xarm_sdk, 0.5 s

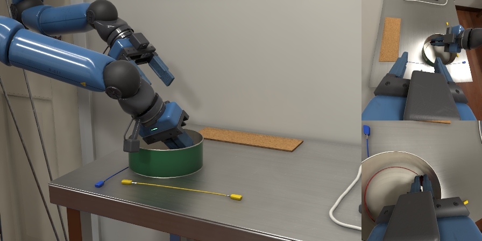R 598 53 29, 36 53 -77, 92 -5 39, 10. L 464 143 155, 75 -13 -65, -16 -99 0, 70. Camera 1107 -862 389, -48 83 -27, 87 50 -2
right.set_servo_cartesian([597.7, 53.3, 29.3, 152.8, -30.6, 101.2])
right.set_gripper_position(92)
left.set_servo_cartesian([464.1, 142.7, 155.2, 179.8, -49.7, -9.2])
left.set_gripper_position(636)

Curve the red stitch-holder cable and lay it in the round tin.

right.set_servo_cartesian([597.9, 53.2, 29.3, 152.9, -30.6, 101.2])
right.set_gripper_position(182)
left.set_servo_cartesian([464.4, 142.6, 155.0, 179.8, -49.6, -9.2])
